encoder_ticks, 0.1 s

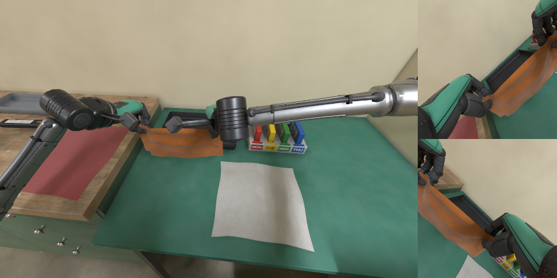R joints 108 26 -107 114 42 -70 92, 501 35 1021, 26 3 -96, 95 19 26, 0, tips 16 42 122, 22 57 125, 4 57 125, -12 52 122, -28 54 110. L joints 18 46 -5 128 38 -75 22, 500 246 1023, 26 -3 -97, -95 17 -26, 0, tips 16 -44 122, 21 -58 126, 4 -55 125, -12 -51 121, -27 -53 109. Torso joints 289. Base. Head 6 38. Camera 120 9 1350, 73 8 -67, 10 -100 -1
3274,2338,830,3347,2524,1256,3094,0,16,42,122,22,57,125,4,57,125,-12,52,122,-28,54,110,2255,2576,1988,3501,2481,1192,2297,0,16,-44,122,21,-58,126,4,-55,125,-12,-51,121,-27,-53,109,289,0,0,2048,2113,2479

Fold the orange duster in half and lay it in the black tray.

3266,2348,815,3282,2471,1317,3079,0,16,52,118,21,48,122,4,53,124,-12,53,122,-28,54,110,2337,2526,1919,3415,2431,1253,2278,0,17,-55,118,20,-49,122,4,-52,124,-12,-51,121,-27,-53,109,289,0,0,2048,2112,2477
